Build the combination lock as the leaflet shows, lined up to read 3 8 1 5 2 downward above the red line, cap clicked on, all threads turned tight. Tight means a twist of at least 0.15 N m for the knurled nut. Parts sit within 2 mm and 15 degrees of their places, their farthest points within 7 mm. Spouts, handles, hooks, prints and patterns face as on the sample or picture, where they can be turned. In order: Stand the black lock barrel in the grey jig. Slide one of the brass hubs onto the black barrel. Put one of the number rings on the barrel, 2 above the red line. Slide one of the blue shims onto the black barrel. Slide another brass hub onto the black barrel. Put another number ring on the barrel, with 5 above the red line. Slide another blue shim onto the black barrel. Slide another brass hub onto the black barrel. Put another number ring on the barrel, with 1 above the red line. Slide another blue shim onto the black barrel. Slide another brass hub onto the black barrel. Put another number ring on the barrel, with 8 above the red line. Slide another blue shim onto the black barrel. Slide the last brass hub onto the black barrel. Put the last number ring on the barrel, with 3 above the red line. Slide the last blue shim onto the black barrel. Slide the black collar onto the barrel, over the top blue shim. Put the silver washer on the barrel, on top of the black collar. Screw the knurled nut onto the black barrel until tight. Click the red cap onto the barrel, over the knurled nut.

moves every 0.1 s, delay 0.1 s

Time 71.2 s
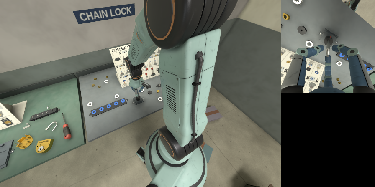C555 R495635351501600500409501458029t500477647i519511646m481511646e520511295

R507476503500501500500
R515493507500503500500
R527511513499505500500
R537525518499506500500
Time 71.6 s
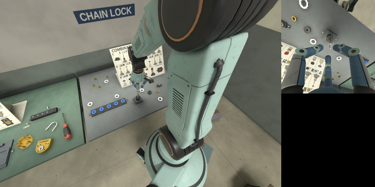C555 R498627353500600500408500460031t500477647i520512646m480512646e522509292

R543532520500507500500
R546535521501508500500
R546536522501508499500
R545536522500507499500
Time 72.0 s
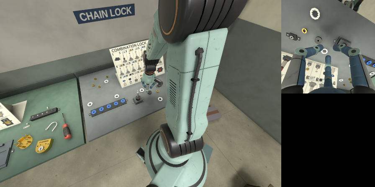C555 R518642362499600500404499471031t500477647i520512646m480512646e524515309

R541533520500506499500
R534528517501505499500
R525520512501504499500
R516513508
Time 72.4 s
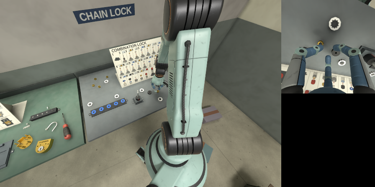C555 R535655370500600499402500479031t500477647i520512646m480512646e529523323

R507506504501501500500
R502502501
hold
hold
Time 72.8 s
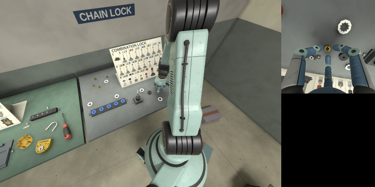C555 R538658372500600500402500481031t500477647i520512646m480512646e531524324

hold
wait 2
R498507503
R496513505500501500500
R497515504
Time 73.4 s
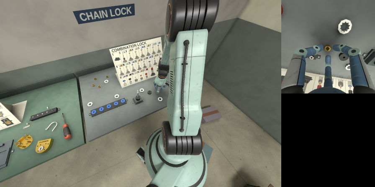C555 R537660373500600500402500481031t500477647i520512646m480512646e530526327

R499513501
R500507500
hold
hold
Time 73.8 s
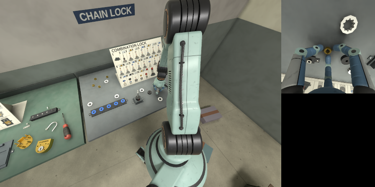C555 R537664374500600500402500482031t500477647i520512646m480512646e530528330

Rt500505500i497498500m503498500
hold
Rt500505500m503498500
Rt500505500i497498500m504498500
Rt500505500i497498500m504498500
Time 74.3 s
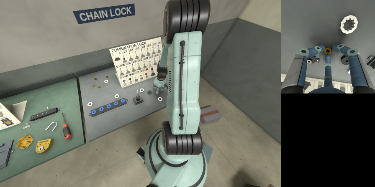C555 R537664374500600500402500482023t500482647i517510646m482510646e530528329

Rt500505500i497498500m504498500
Rt500505500i497498500m504498500
Rt500503498i497498498m503498498
Rt500506496i491495495m509494495
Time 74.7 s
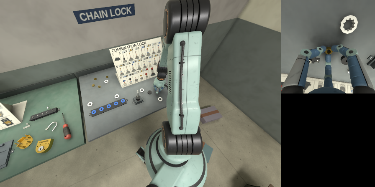C555 R537664374500600500402500482017t500486647i516509647m485509647e530528329

Rt500510494i486492492m514491492
Rt500511494i486492492m514492491
Ri487492493m514492492
Rm514493492
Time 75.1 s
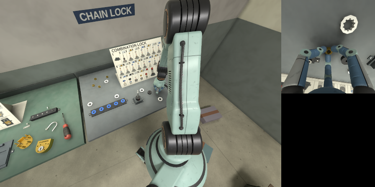C555 R537664374500600500402500482015t500487646i514509645m486508646e530528329

Rt500510495
hold
R500499500
R500491500
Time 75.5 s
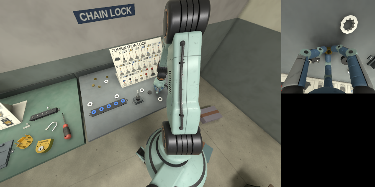C555 R537664374500600500402500482015t500487646i515508646m486508646e530528329

R498481499
R491469495500502499500
R482459490500505499500
R472456485500507500500
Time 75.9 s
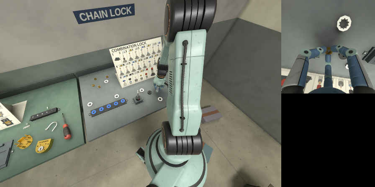C555 R534653372501600500401501484015t500487646i515508646m486508646e528520319

R466457482499507500500
R463460481499507500500
R460461479500508501500
R458466477500508501500
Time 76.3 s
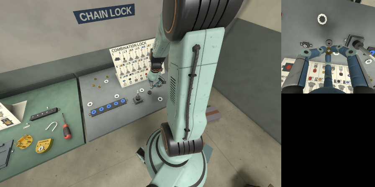C555 R519635364501600501400501495015t500487646i515508646m486508646e524512300

R456471477499508500500
R459481480499507500500
R464489483499506501500
R474495487499504501500
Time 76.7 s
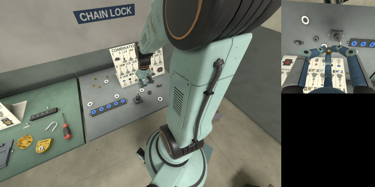C555 R501624354501600500400501506015t500487646i515508646m486508646e523509290

R483498492500502501500
R492499496500501501500
R497500499
Ri486493493
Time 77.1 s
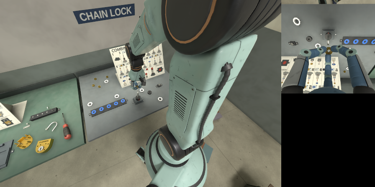C555 R495623351500600500400500510015t500487646i515508646m486508646e523509289

hold
hold
hold
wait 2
R502506499500497500500
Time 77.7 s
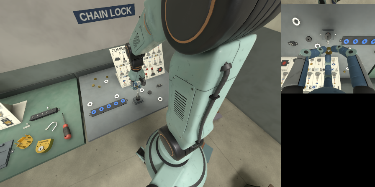C555 R495623351500600500400500510015t500487646i514509646m486508646e523509289

R503512499500494500500
R502519499500495500500
R501523499
R500524500
